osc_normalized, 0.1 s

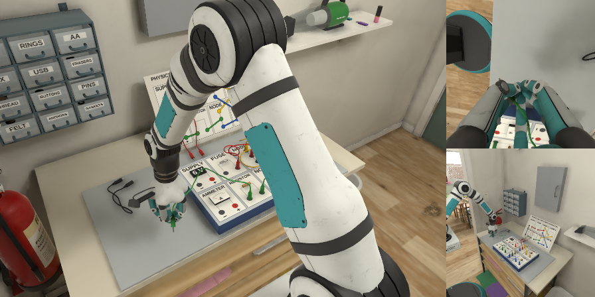R 536 70 86, -5 5 -100, 75 -66 -7, 5, tips 0 -6 145, 11 -2 147, 6 9 148, -7 12 149, -10 0 146. Base. Camera -35 255 811, 66 -41 -63, -52 -85 1

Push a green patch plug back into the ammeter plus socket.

[0.000, 0.000, 0.003, 0.000, 0.000, 0.000, 1.00, 0.000, -0.023, 0.020, 0.000, 0.000, 0.000, 0.000, 0.000, 0.000, 0.000, 0.000, 0.000, 0.000, 0.000, 0.000, 0.000, 0.000, 0.000]
